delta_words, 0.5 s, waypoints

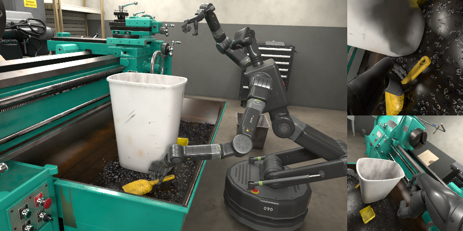R 99 34 1710, -12 97 -23, -89 -20 -41, 24, tips 16 20 106, 16 74 108, 7 43 74, -10 40 66, -21 39 60. L -53 743 1171, -27 96 -13, 45 0 -89, 18, tips 14 -29 125, 21 -62 126, 3 -62 125, -13 -58 121, -28 -58 109. Camera 1141, 1 32 95, 100 -4 0

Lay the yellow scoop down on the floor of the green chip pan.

R right 0t500500500i500500500m500500500r500500500l500500500 L down 21 near 1 tipaway 0 close 15t504466486i499523490m501509496r500501500l500499500
